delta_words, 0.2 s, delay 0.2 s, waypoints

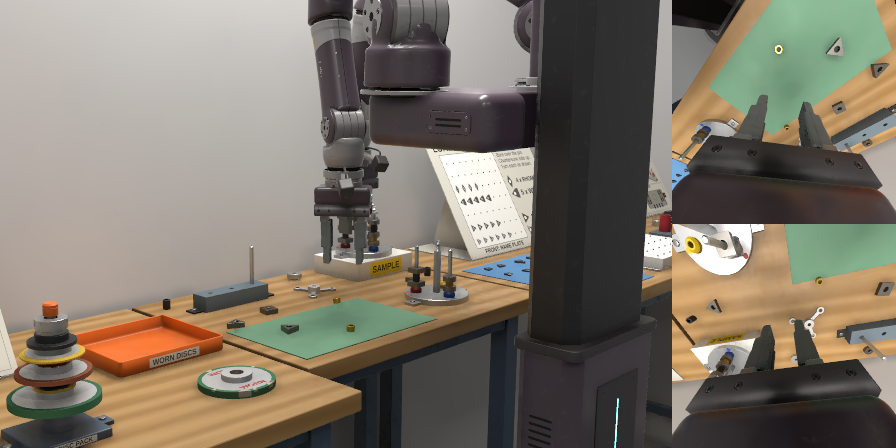R 34 311 1734, 0 100 0, -71 0 -71, 30. L 14 328 1533, 0 100 0, -99 0 15, 45. Base. Camera 446, 0 17 98, 100 0 0

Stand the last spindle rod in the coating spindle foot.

R left 104 up 13 near 25 tipaway 0 L left 66 down 33 near 46 cw 17 tipleft 1 B500500500
